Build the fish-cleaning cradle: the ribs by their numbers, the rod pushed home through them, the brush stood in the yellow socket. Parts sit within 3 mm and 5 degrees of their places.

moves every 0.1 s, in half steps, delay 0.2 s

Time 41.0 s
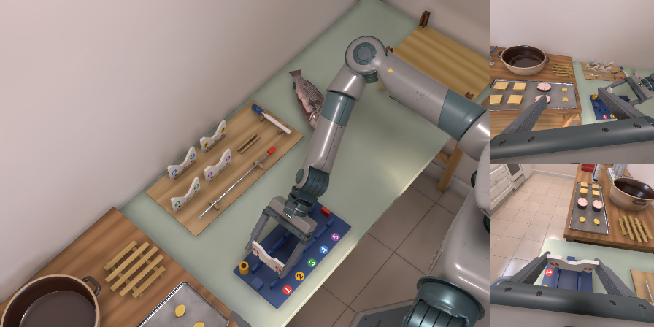C556 R501874415453573450427500569109e571785513 L471828350462560570567465566128e536850260

R504564502e498564497
R504558502e502560499
R503548501e499548496
R503538501e499538496
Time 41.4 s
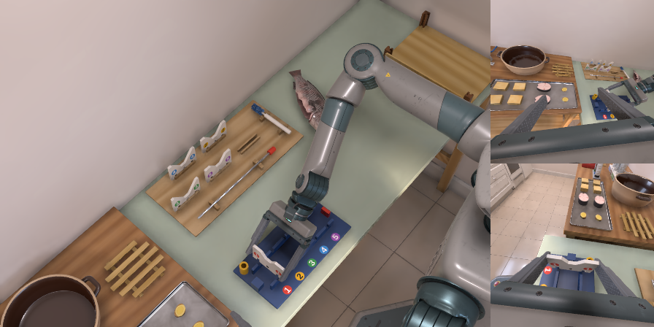C556 R501883415453573450427500569109e571795513 L471828350462560570567465566128e536850260

R503534501e499532496
R503530501e499528496
R503524501e499524496
Re497512495
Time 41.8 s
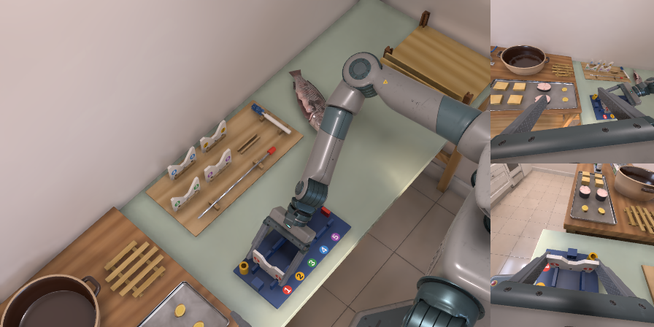C556 R501890415453573450427500569109e572801513 L471828350462560570567465566128e536849260

R503506501
hold
hold
hold
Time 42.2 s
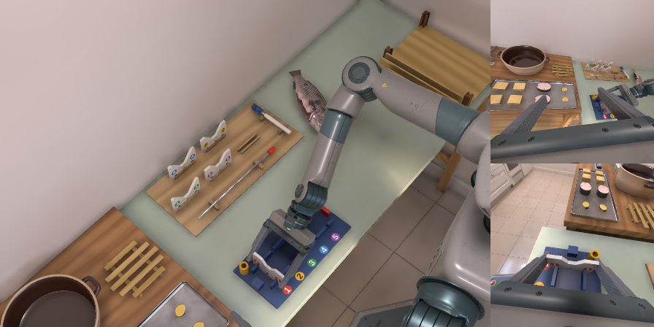C556 R501892415453572450427500569109e572802513 L471828350462560570567465566128e536850260

R503500501500500500515
hold
hold
hold
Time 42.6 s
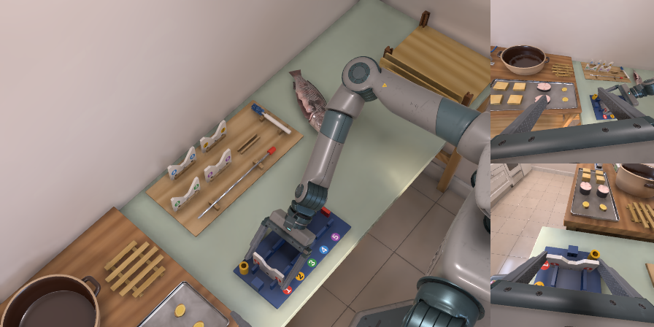C556 R501892415453573450427500569124e572802513 L471828350462560570567465566128e536850260

R506486501
R509466506
R515438514e511446517
R519408524500502500500e517414522 Le503498501
R511404545501510502500e529420531
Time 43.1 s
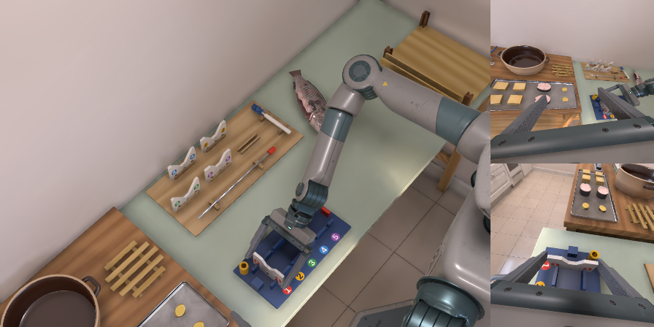C556 R502888416453572450427500569124e573799514 L471828350462560570567465566128e536850260

R495426574499524503500e543450538
R478456599499536503500
R467480615499544503500
R462492618499548503500e551536536
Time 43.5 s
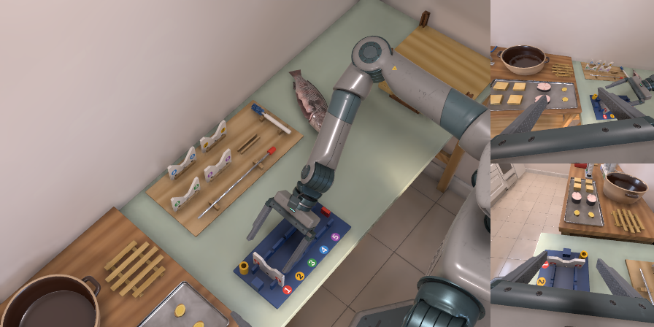C556 R501875426447572456435499576124e579790520 L471828350462560571567465566128e536850260

R461498621499548503500e547540531
R461500621501548504500e541536525
R461500621501548504500e535534520
R462500622501550504500e529536514
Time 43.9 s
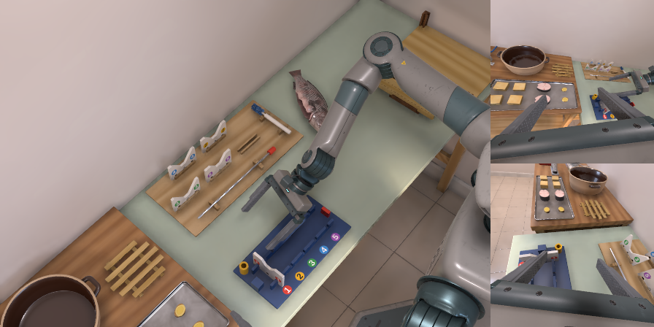C556 R494875446436571471458499591124e587795526 L471828350462560570567465566128e536849260

R462500622501550504500e525532512
R463500624501550504500e516528506
R464500621501548504500
R465500623499548503500
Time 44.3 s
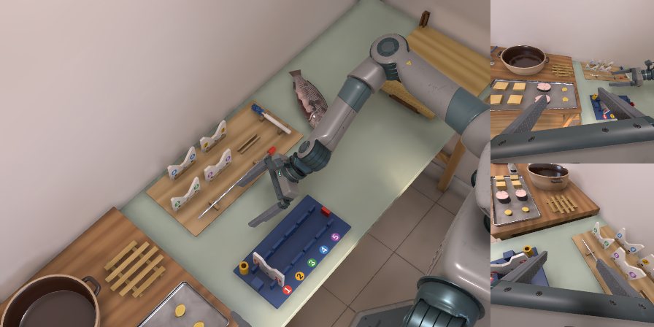C556 R487875466429570490485498599124e592800529 L471828350462560570567465566128e536849260

R467500622499548503500e501520497
R468498623501550504500e494514495
R468498621502550503500
R468500621502548503500
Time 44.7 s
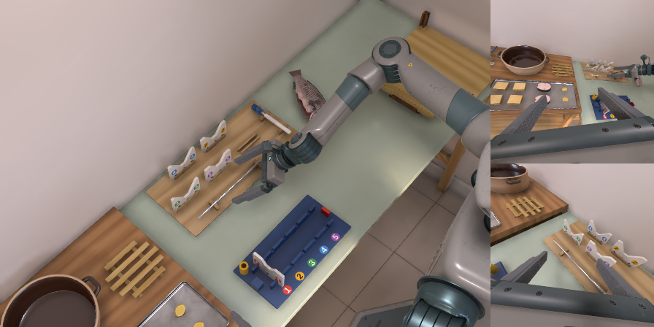C556 R480875486428569510513499599124e593803529 L471828350462560570567465566128e536849260

R468498621502548503500
R468498621501548504500e473512482
R470498620501548504500
R473500620501548504500
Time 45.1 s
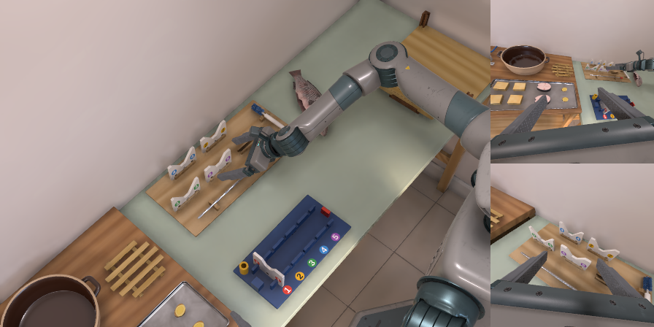C556 R474876506433568530539499592124e590806527 L471828350461560570567465566128e536850260

R473500617501548504500
R478500602499542503500
R483498582501534502500
R490496553501522502500
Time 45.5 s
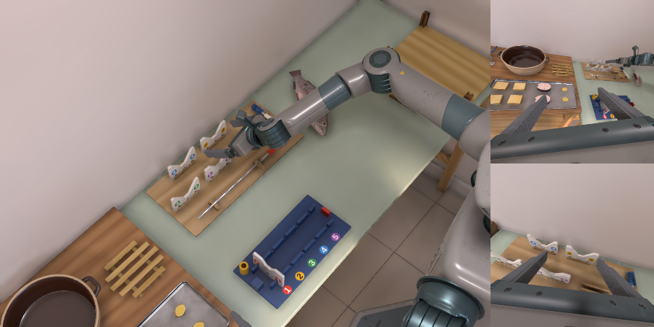C556 R468876525442567547562500578124e585808523 L471828350461560570567465566128e536850260

R496496529
R501498512
hold
R503498501
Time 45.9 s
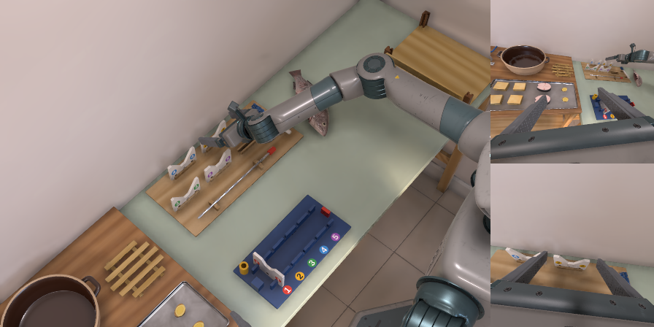C556 R467876532446566552570500572124e582809520 L471828350462560570567465566128e536850260

hold
R501502502
R496518508e488506489
R488538515
R481558522
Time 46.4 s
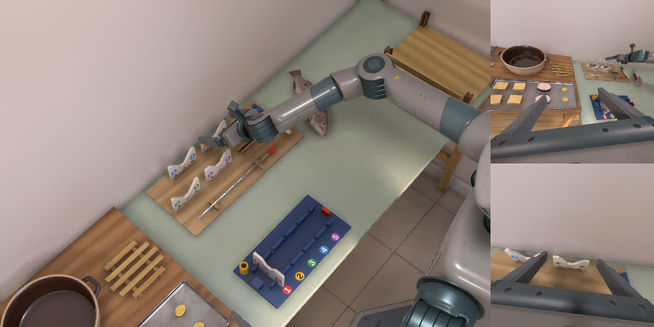C556 R466877532446566552570500572124e582809520 L471828350462560570567465566128e536850260

R475572527
R476570526
R481558522
R488536515
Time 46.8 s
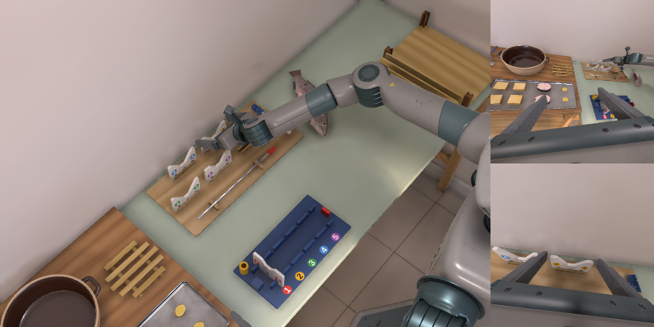C556 R462888536447566552570500572124e578815515 L471828350462560570567465566128e536849260

hold
hold
hold
hold
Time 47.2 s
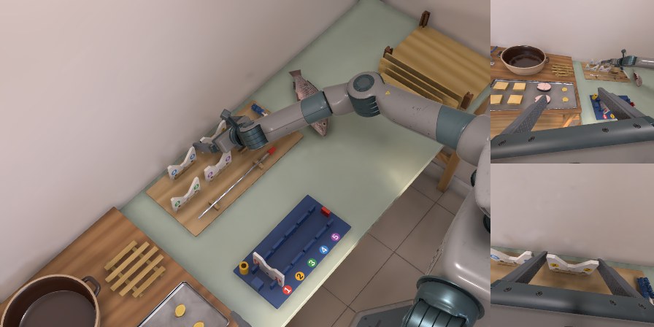C556 R460893538446566552570500572124e576818512 L471828350462560570567465566128e536849260

R503498501500502500460
R503498501500502500460
R503498501500500500460
R503498501500500500490
R503486501500500500490
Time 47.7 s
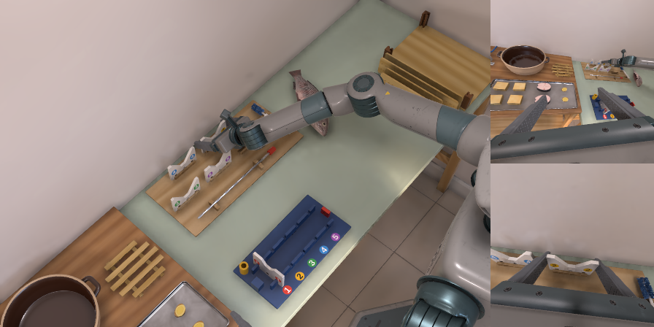C556 R460893538447566553570500571109e576818512 L471828350462560570567465566128e536849260

R503464501500500500490
R502430499
R503396498e507438524
R511384480500492500500e519428535
